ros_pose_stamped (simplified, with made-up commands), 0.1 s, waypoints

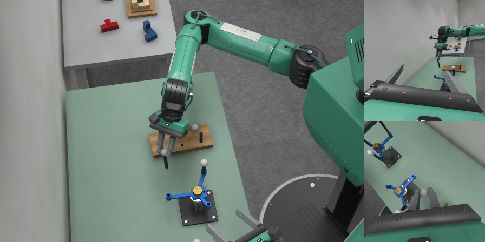R 603 -260 1013, 39 28 -88, 55 -84 -2, 23. L 605 93 1138, 24 -97 -7, -88 -18 -43, 110. Camera 1011 638 2488, -28 -53 -80, -87 50 -3
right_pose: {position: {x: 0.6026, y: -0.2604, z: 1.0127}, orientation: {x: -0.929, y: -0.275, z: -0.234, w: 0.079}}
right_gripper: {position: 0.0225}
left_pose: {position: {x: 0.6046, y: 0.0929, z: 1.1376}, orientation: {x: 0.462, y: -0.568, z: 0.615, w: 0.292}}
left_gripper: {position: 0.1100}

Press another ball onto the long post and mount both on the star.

right_pose: {position: {x: 0.6223, y: -0.2099, z: 1.0281}, orientation: {x: -0.891, y: -0.372, z: -0.238, w: 0.110}}
right_gripper: {position: 0.0002}
left_pose: {position: {x: 0.6043, y: 0.0927, z: 1.1378}, orientation: {x: 0.461, y: -0.568, z: 0.616, w: 0.292}}
